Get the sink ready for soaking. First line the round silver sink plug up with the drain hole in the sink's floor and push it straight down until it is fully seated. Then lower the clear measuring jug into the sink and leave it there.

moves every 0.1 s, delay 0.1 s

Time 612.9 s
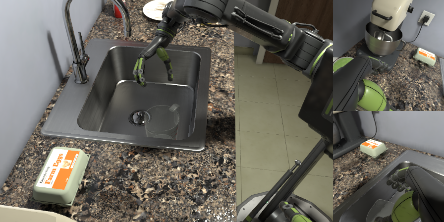C546 R492661441523570432405500469069t515504624i521589625m504589625r487589622l473588610e523587427 L539628313467565568586491550096t515512623i521394624m504394625r487393622l472396602e628650278

hold
hold
R502499500
hold
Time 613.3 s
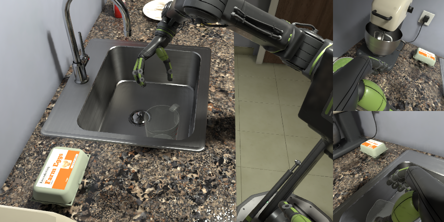C546 R492661441523570432405500468069t515504624i521589625m504589625r487589622l473588610e523587427 L539628313467565568586491550096t515512623i521394624m504394625r487393622l472396602e628650278

hold
hold
hold
hold
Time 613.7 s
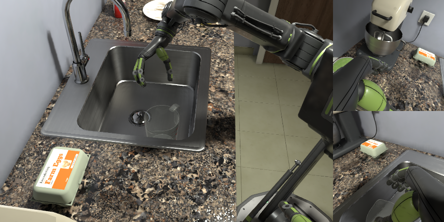C546 R492661441523570432405500468069t515504624i521589625m504589625r487589622l473588610e523587427 L539628313467565568586491550096t515512623i521394624m504394625r487393622l472396602e628650278

done
